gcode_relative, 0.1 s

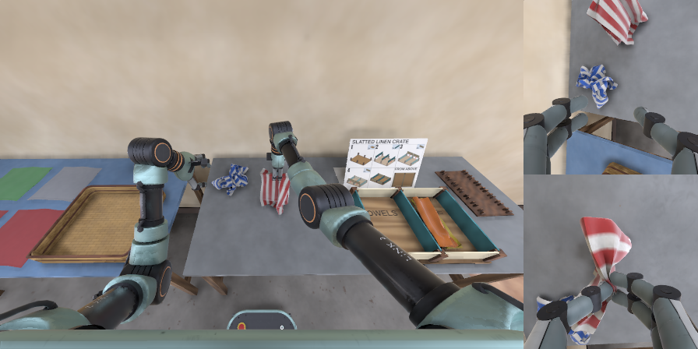R 655 -66 242, 0 0 -100, -100 0 0, 0, tips 0 -6 142, 12 7 144, -12 7 145. L 561 211 355, 46 -24 -86, -88 0 -47, 52, tips 0 35 145, 12 -34 146, -12 -34 147. Base. Head 0 48. Camera 132 0 834, 67 0 -74, 0 -100 0

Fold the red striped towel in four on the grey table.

T1 G91 G1 X0.2 Y-0.7 Z9.1
T2 G91 G1 X-1.0 Y0.2 Z8.5 A0.0 B0.0 C0.0 S52.5
